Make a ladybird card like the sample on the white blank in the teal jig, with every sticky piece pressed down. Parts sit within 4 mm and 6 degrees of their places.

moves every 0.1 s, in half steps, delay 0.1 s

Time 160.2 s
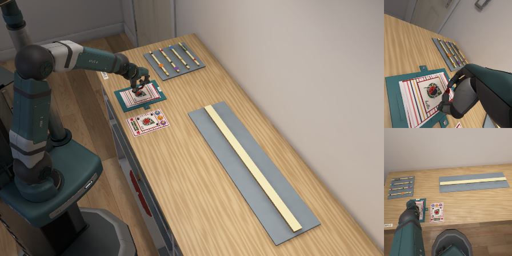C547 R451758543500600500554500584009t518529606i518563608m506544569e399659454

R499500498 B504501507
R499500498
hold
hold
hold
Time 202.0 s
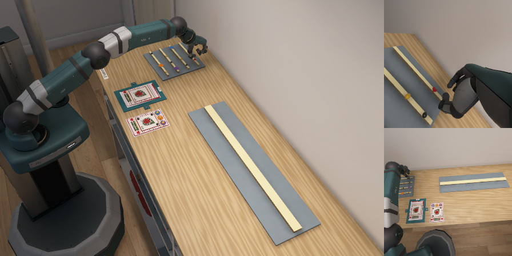C547 R510760600500600500580500559007t518531606i518563608m507543574e418706528

R490528515500498500500
R492526509
R495520504
R498510501
hold
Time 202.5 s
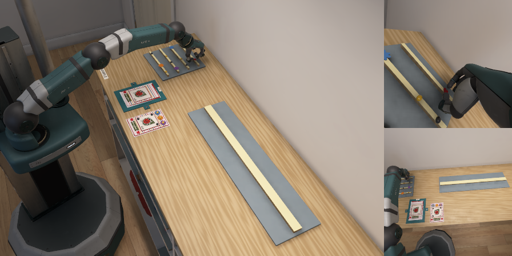C547 R508767603499600500580501560007t518531606i518563608m507543574e418707529

hold
R500500500
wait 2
Rt500505500i501495500
hold
Ri501495500
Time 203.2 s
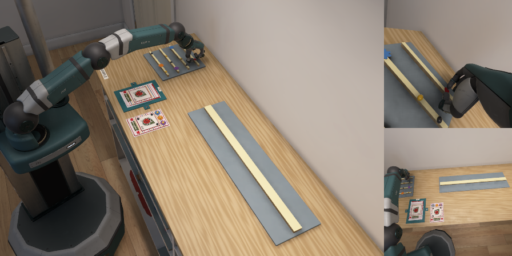C547 R508767603499600500580501560002t518535606i518560608m507543574e418707529

hold
Rt500498499i500498499m500500499
Rt500499498i500498498m500500497
Rt500500499i500497498
Rm500500497
Rm500500497
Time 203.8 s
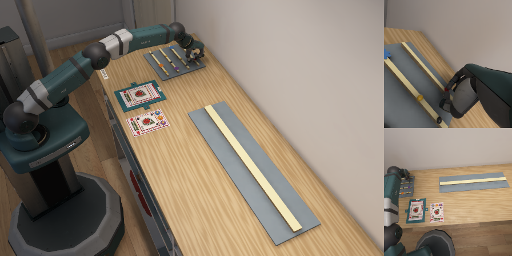C547 R508767603499600500580501560001t518534606i518557607m507543572e418707529

Rt500502499i500498500
hold
Rm500500499
hold
hold
R498476499499498498500
